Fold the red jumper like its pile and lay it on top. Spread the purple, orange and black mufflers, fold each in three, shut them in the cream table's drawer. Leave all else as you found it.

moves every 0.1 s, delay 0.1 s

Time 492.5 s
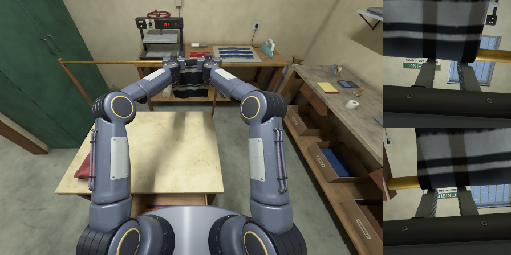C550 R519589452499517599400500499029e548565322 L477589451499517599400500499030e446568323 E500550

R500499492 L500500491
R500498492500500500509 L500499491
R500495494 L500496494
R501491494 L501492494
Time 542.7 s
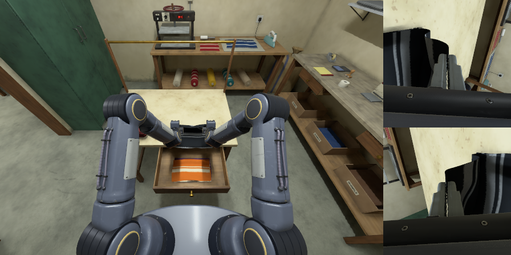C550 R526672398499551586501586449002e554571326 L476671397499551586499414551002e453570324 E500550

R500512485505500500500 L500513485505500500500
R500512485506500500500 L500513485505500500500
R500513485506500500500 L500512485506500500500
R500512486506500500500 L500512485506500500500
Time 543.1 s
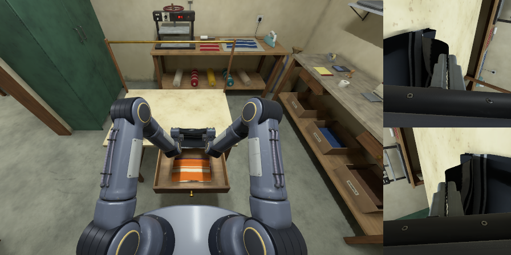C550 R526677392499544590501590456002e553578330 L476677391499544590499410544002e455577328 E500550

R500513485506500500500 L500513485506500500500
R500512486505500500500e499522508 L500513486506500500500e503522509
R500513486505500500500 L500513486506500500500
R501513485506500500500 L500513486506500500500
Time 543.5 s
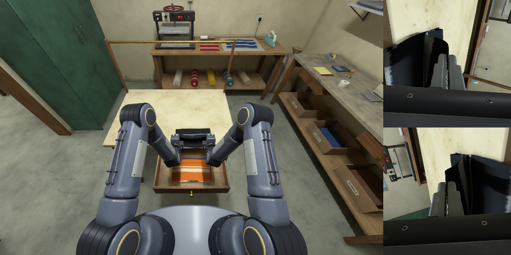C550 R526683386499537593501593463002e552587333 L476683385499536593499407536002e457586331 E500550

R500513485506500500500 L500512485506500500500
R500513486506500500500 L500513485506500500500
R500514486507500500500 L500514486506500500500
R500515487507500500500 L500514488506500500500
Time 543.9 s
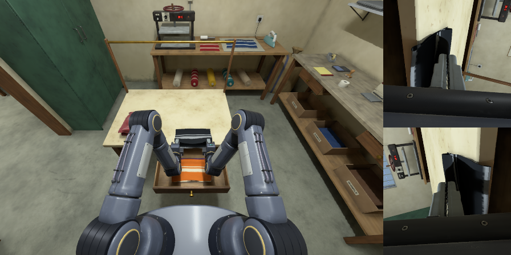C550 R526689380498528596501596472002e549598336 L477689379499529596499404529002e460597334 E500550

R500515489506500500500 L500514490507500500500
R500511493505500500500 L500512492506500500500
R500508495504500500500 L500509494504500500500
R500504497
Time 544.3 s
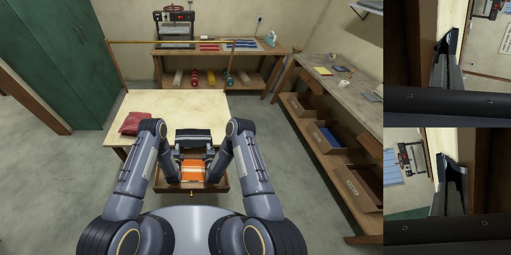C550 R526694377498521598500598479002e546608337 L477694376499521598499402521002e463607335 E500550

hold
hold
L500500499
R500498500500500500512 L500499499500500500512
R500496500 L500497500
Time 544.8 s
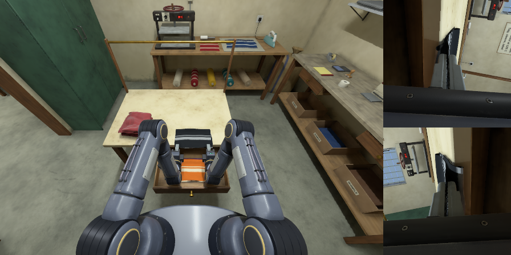C550 R526695377498521598500598479002e546609337 L477695376499521598499402521002e463607335 E500550

R500494500500500500524 L500494500500500500524
R500492497 L500492498
R500492494501500500525 L500492494500500500507
R500495492 L500495492
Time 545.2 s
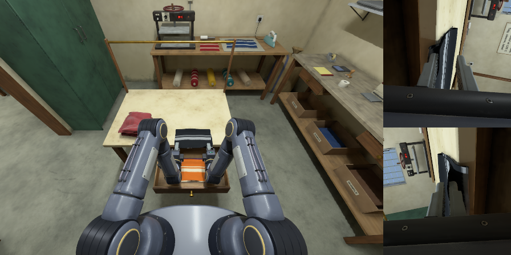C550 R526692376498521598500598479020e546606337 L477692376499521598499402521027e463605335 E500550

R500498491500500500503 L500497491
R500499490 L500499489e500504500
R500499488 L500499488501500500505e498504501
R500501488 L500502488
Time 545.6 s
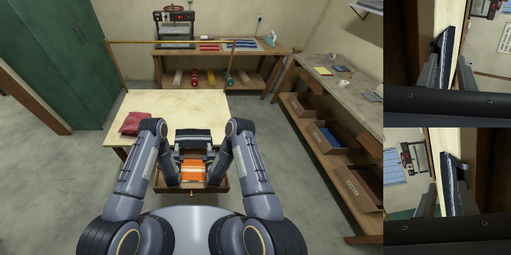C550 R526691373498521598500598479030e546607337 L477691372499521598499402521032e463605335 E500550

R500504489501501500504e502511501 L500504489501500500500
R500508491502501500500 L501508491501500500500
R501510494502500500500 L501510494502500500504
R501512498502499500500 L501512499502500500500
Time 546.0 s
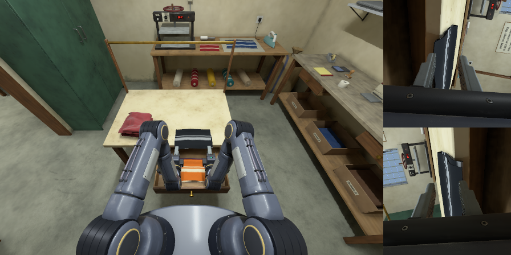C550 R526694369499520598500598480034e546611337 L477694368499520598500402520032e464610335 E500550

R501510502502500500503 L501509503
R500507504 L501507504501500500500
R500505504 L500505504
R500502503 L500503502
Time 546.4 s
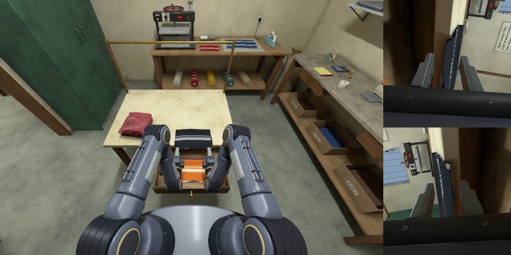C550 R526699370499517598500598483037e545617337 L477699369499517598500402517036e465615335 E500550

hold
R500499499
hold
R500499501 L500499501
R500500510 L500500509
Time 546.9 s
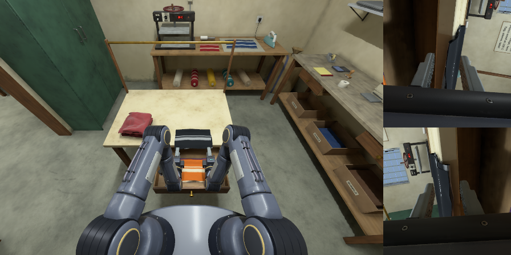C550 R527699371499517598500598483037e545617337 L477699370499517598500402517036e465616335 E500550

R500500518 L500500518
R500500521 L499500521
R500499518500500500497 L499499518
R500497510 L500497511
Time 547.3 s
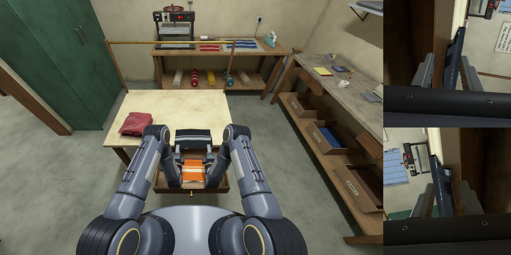C550 R527700377499517598500599483037e546616337 L477700376499517598500402517036e464614335 E500550

R500495503500500500494 L501495503500500500495
R500494499 L500493499
R500493498500500500495 L500493498500500500490
R500494497 L500494497
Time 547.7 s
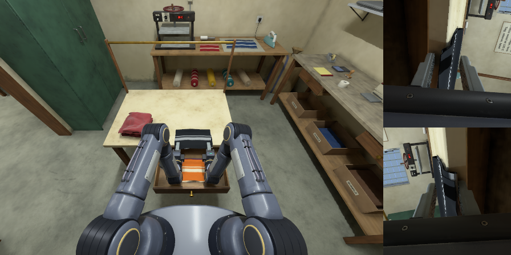C550 R527698380499517598500598483026e546613337 L477698379499517598500402517034e464612335 E500550

R500495497500500500493 L500496496500500500492
R500497497 L500497497
R499498497500500500494 L500497498501500500494
L500499498
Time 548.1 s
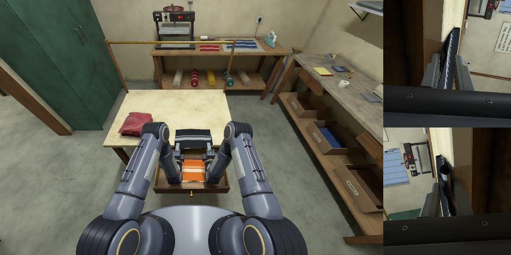C550 R527696379499518598500598482013e546612337 L477696378499517598500402517013e464611335 E500550

R500501498501500500494 L500501498500500500487e496502501
R500503498501500500487 L500503498
R500505498 L500505498
L500504498
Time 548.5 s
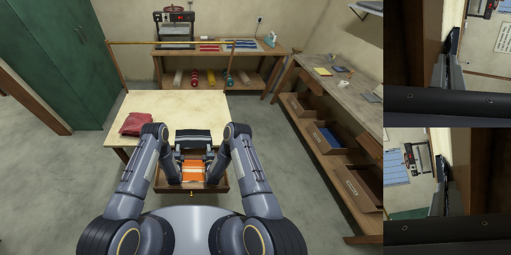C550 R526698378499517599500599483003e545614337 L477698378499517599500401517003e464613335 E500550

hold
R500500499
hold
hold
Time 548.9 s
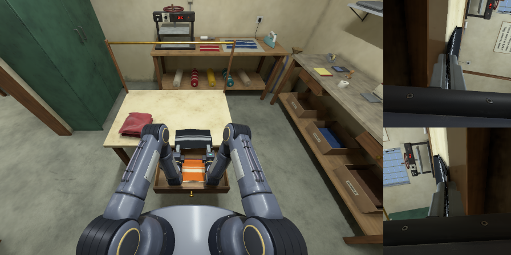C550 R526699378499517599500599483003e545615337 L477699378499517599500401517003e464613335 E500550

hold
R499493500499500500500 L498494500499500500500
R497487501497500500500 L497488501498500500500
R495482502496500500500 L496482502497500500500
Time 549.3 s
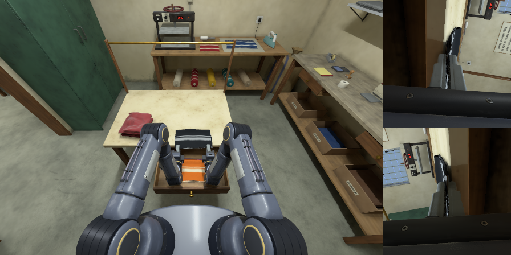C550 R526696379499519598500598481003e545611337 L477696378499519598500402518003e463610335 E500550

R494479502496500500500 L495478502496500500500
R495476501496500500500 L495476502496500500500
R497476500496500500500 L496476501496500500500
R498477500496500500500 L498477500496500500500
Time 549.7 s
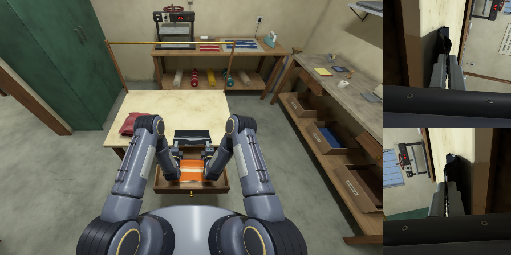C550 R524687379499525597500597475003e546599336 L475687379499524597500403524003e460597334 E500550

R499477500496500500500 L499477499495500500500
R499476498495500500500e509469492 L499476498495499500500e490468492
R499475497495500500500e511468491 L499475497495499500500
R500475496495500500500 L500475496495500500500
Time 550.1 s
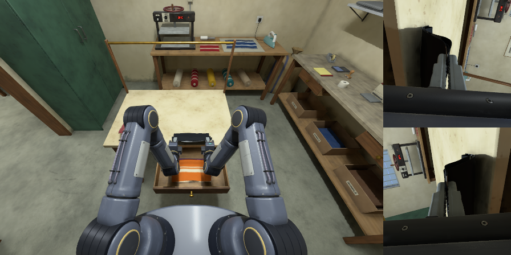C550 R524679379499531595500595469003e548589334 L474679379498530595499405530003e458587332 E500550

R500475495495500500500 L500475495495501500500
R500477494495500500500 L500478494495500500500
R500479493494500500500 L500479493494500500500
R500482489493500500500 L501482489492500500500
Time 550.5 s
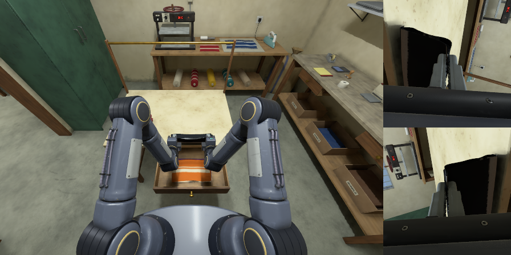C550 R524668377499539592500592461003e552572327 L474668376499539592499408539003e454570324 E500550

R500487487491500500500 L500487487491500500500
R500500490491500500500 L499500490491500500500
R500513495491500500500 L500513494491500500500
R500523498491500499500 L500523498491500500500e498509506
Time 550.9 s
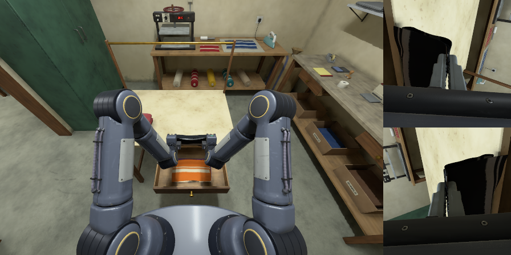C550 R524667374499550586500586450003e554565323 L475667373499550586499414550003e452563320 E500550

R500527498491500499500 L500527498491500500500e498514509
R500527498491500500500 L499527499492500500500e499514509
R501525498492500501500 L500525498492500500500e501513508
R501520499494500500500 L500519499493500500500e501509505
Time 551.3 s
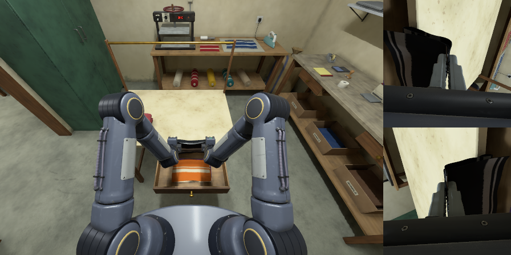C550 R524679373499561579501579439003e554570326 L475679372499561579499420561003e452569324 E500550

R500513499495500500500 L500513499495500500500e500507504
R499506499 L499506499
hold
hold
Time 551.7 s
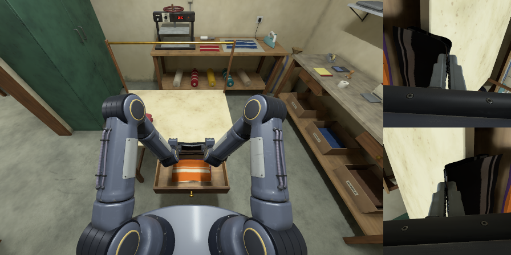C550 R524683373499564577501577436003e553572327 L474683372499564577499423564003e452570325 E500550

hold
hold
hold
hold
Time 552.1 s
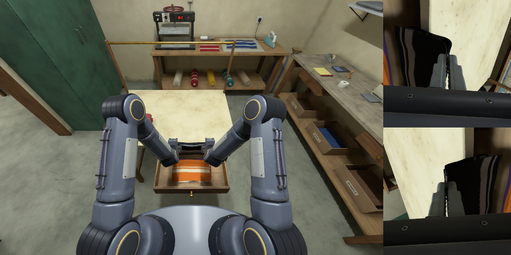C550 R524683373499564577501577436003e553572327 L474683372499564577499423564003e452570325 E500550

hold
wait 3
R500505498498500500500 L500505498498500500500
R500510495495500500500 L500510495495500500500
R500513490492500500500 L500513490491500500500
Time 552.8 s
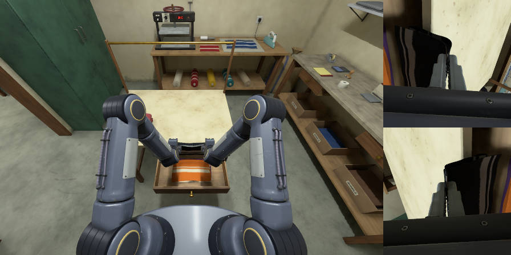C550 R524685372499567574501574433003e553573327 L475685371499567575499425567003e452571325 E500550

R500512485489500500500e502498499 L500512485489500500500
R500511480488500500500 L500511480488500500500
R500509478488500500500 L500510478488500500500
R500511478489500500500 L500511478489500500500
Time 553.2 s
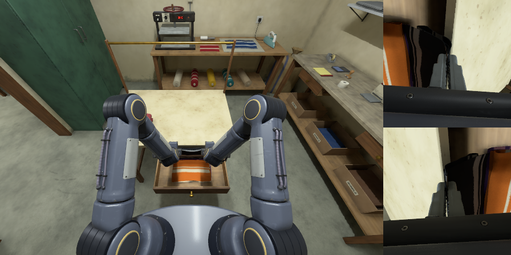C550 R524690366499577564501564423003e553572327 L475690365499577564499436577003e452570324 E500550

R500512479490500500500 L500512479490500500500
R501514479490500500500 L500514479490500500500
R500515481490499500500 L500515481490500500500e502505502
R500517483490500500500 L500516483490500500500
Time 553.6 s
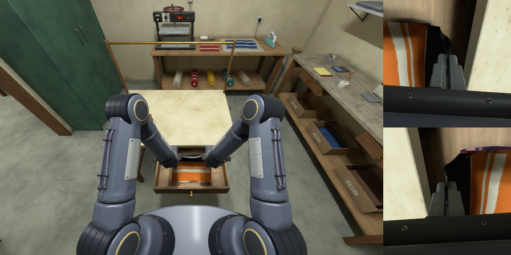C550 R524696357499586551501551414003e551572327 L475696356499586550499450586003e454570324 E500550

R500517484490500500500 L500517484490500500500
R500517484490500500500e493507504 L500517484490500500500
R500518485490500500500e493508504 L500518485490500500500
R500518485490500500500e490509504 L500518485490500500500
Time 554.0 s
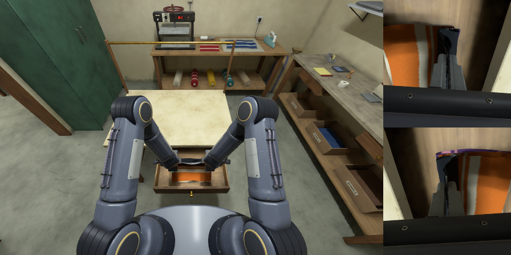C550 R524704350499593537501537407003e548574328 L475704350500593537499463593003e458573326 E500550

R500518484490500500500e488509504 L500518484490500500500
R500518485491500500500e486509504 L500518485491500500500
R500518485491500500500e484510503 L499518485491500500500
R500518486491500500500e483511503 L499518486491500500500
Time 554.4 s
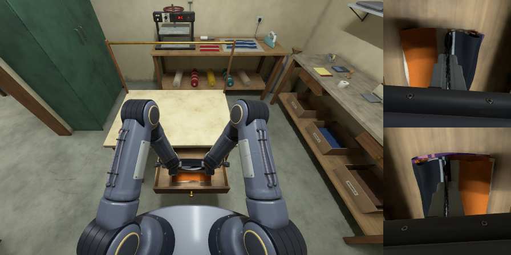C550 R524712344499597524501524403003e543579330 L475712344500597524498476597003e462578327 E500550

R500518486491500500500e480512502 L500518486492500500500
R501519488492500500500 L500519487492500500500
R501518488493500500500 L499518488492500500500
R500514490494500500500 L500514491494500500500
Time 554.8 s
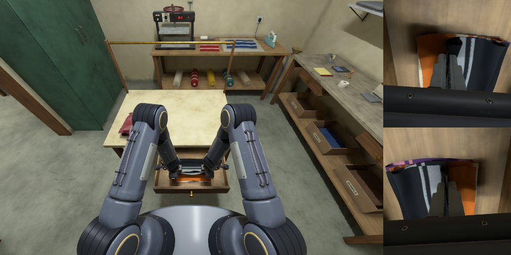C550 R524720339499599513501513401003e535584330 L475720338500599512498488599003e469583329 E500550

R500510493496500500500 L500510494496500500500
R500505497 L500505496
hold
hold
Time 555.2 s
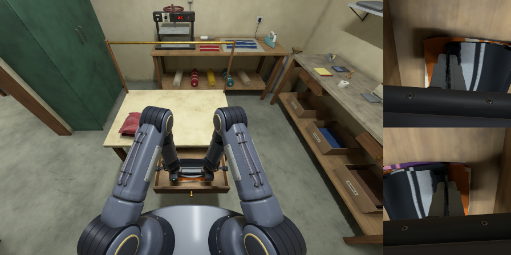C550 R524723338500600509501509400003e532586330 L475723337500600509498491600003e471586329 E500550

hold
hold
hold
R500501498 L500501499
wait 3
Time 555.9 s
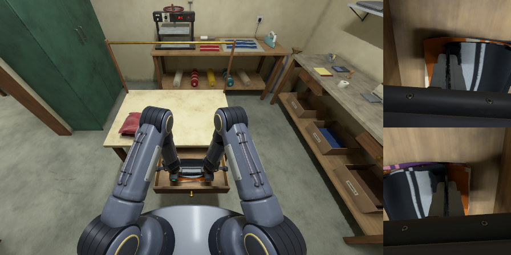C550 R524723338500600509501509400003e532586331 L475723337500600509498491600003e471586329 E500550

hold
R501500497497500499511 L500499498498500500511
R501499496495500500527 L500499497496500500527
R499498494495500500500 L499498494494500500500
R500497492494500500500e455503482 L500496493494500500500
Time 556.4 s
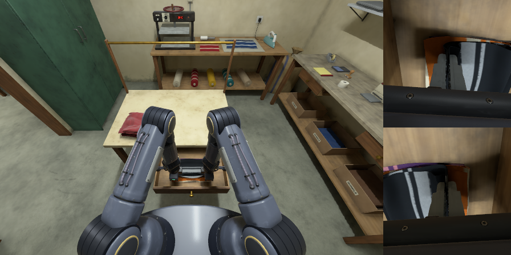C550 R525723337500600506501506400003e524586328 L475723336500600506498494600009e474586328 E500550

R500495491e469501486 L500495491496500500500
R500495490e492497495 L499496490
R501496489e507495502 L500496489
R500494490e507493501 L501494490
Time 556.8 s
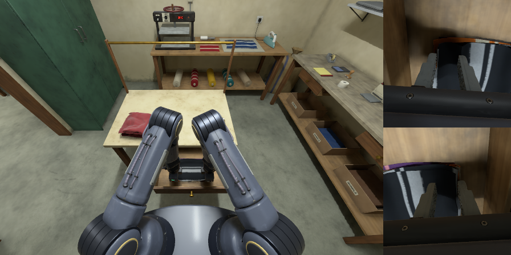C550 R525721333500600500501500400030e515585324 L475721333500600500498500600030e478584326 E500550

R500486493e499487494 L500486493
R500475496e491479486 L500475496
R500462502503500500500e490467478 L500462502503500500500
R500455508506500500500 L500455509506500501500
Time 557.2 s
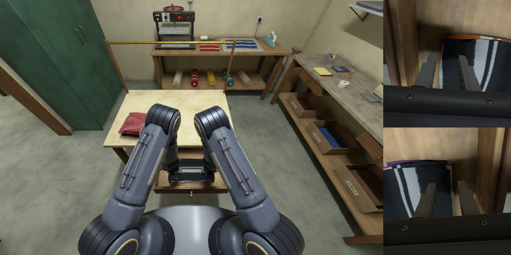C550 R524713331500600501501501400030e514575319 L475714330500600501499499600030e479575321 E500550

R500454516509500500500 L500453516509500500500
R501455522511500500500 L500454522511500500500
R501458526512500500500 L499458526513500500500
R500464525512500500500 L500465525512500501500
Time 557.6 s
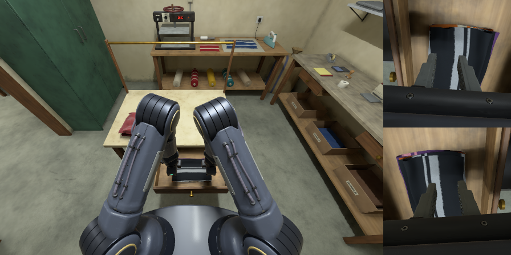C550 R524694339499599515501515401030e516559308 L475694339500599515499485599030e479558310 E500550

R500478516508500500500 L500478516508500500500
L501492506
R500499501 L499499501
hold
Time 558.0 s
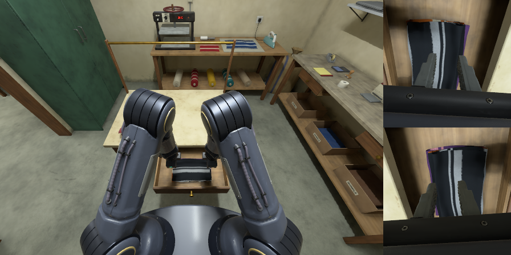C550 R524686345499597524501524403030e519555306 L475686344500597524499476597030e478554307 E500550

hold
B499500500
B490500500
B476500500
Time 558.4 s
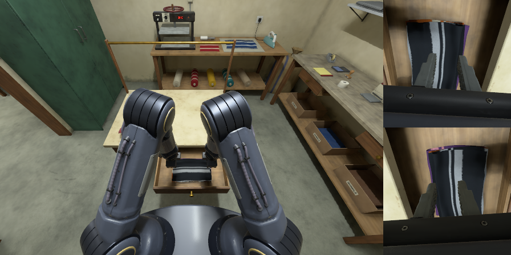C550 R524686345499597524501524403030e519555305 L475686344500597524499476597030e477554307 E500550

B466500500
B467500500
B478500500
hold
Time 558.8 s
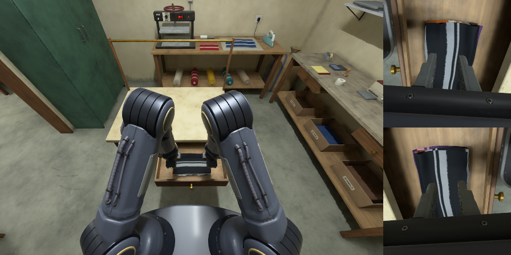C550 R524686345499597524501524403030e519555306 L475686345500597525499475597030e477554308 E500550

hold
hold
hold
hold
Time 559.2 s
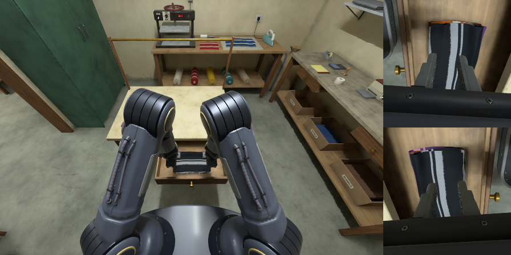C550 R524686345499597524501524403030e519555305 L475686344500597524499476597030e478555306 E500550

hold
hold
hold
R499499497500504501500 L498498499
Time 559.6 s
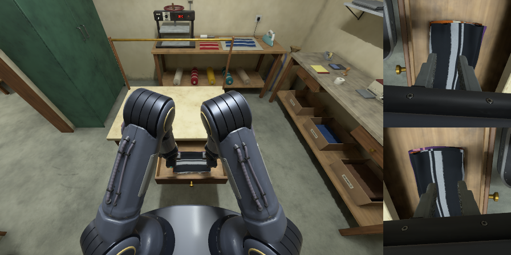C550 R524686345499597524501524403030e519555306 L475686344500597524499476597030e477555307 E500550

R497499494500508502500 L496498499
R495499492500513502500 L494497499
R493500491499516503503 L492497499
R492500489499517503500 L491497499
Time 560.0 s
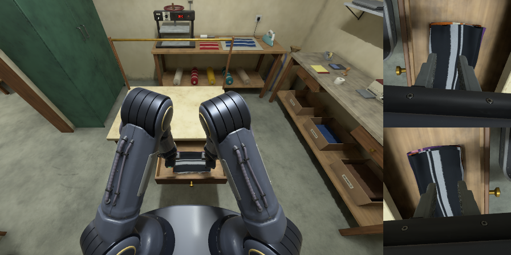C550 R523686343500597524487524404030e514555303 L473685344500597524499476597030e475554307 E500550

R493500489499517503505 L492497499
R493500490499517504500 L492497499
R493500490500517504500e483504489 L492497499
R492500490500517503500e480505487 L492497499
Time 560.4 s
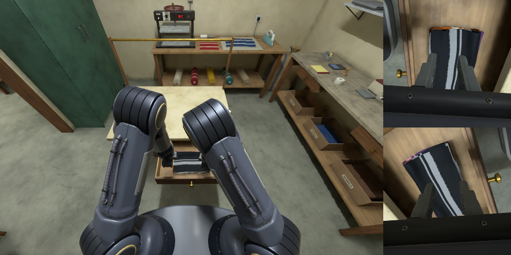C550 R520686339501598522462521410035e507557298 L470684344500597524499476597030e471552307 E500550

R492500489499517503500e481505487 L492497499
R492501489499517504500e484505488 L492497499
R492501490499517504504e485505488 L492497499
R491501489499517503500 L492496499
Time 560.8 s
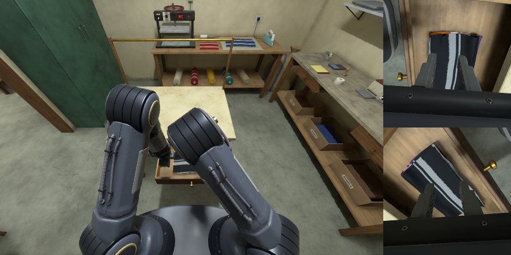C550 R516687335501598521439517422035e500559292 L466683344500597524499476597030e468551307 E500550

R492501489499517503505 L492496499
R492501489499517504500 L492497499
R491501490500517504500 L493497499
R490504488500517503500 L493496499
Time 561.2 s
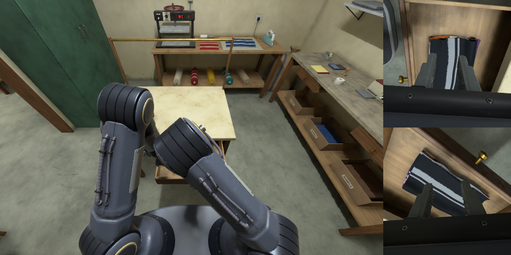C550 R512687331501598519421513440040e495560287 L463682344500597524499476597030e465550307 E500550

R490506487499517503500e487508489 L492496499
R489509486499517504503e488509492 L492496499
R488511486499517504504 L493497499
R488513486499516503500 L493496500
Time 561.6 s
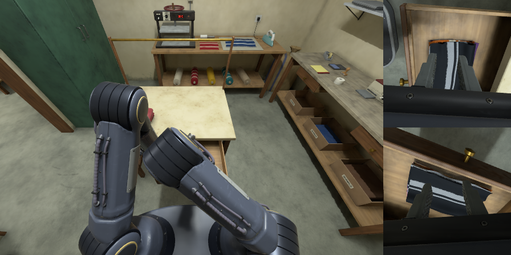C550 R508690325501598518408508462044e490563283 L459681344500597524499476597030e462549306 E500550

R488515488499517504500 L493496500
R490517490499517504500 L493496499
R492517492500515503500 L493496499
R495512494500510502500
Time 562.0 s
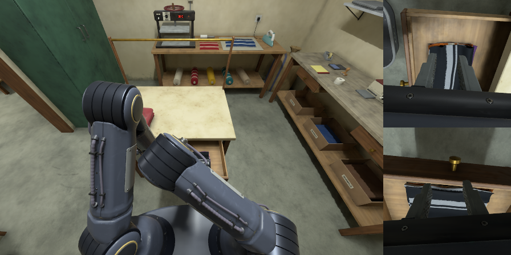C550 R503697321501599516401503486044e487568285 L456679344500597524499476597030e460548305 E500550

Le497500500
Le495500501
Le495500501
L500499499e495500501
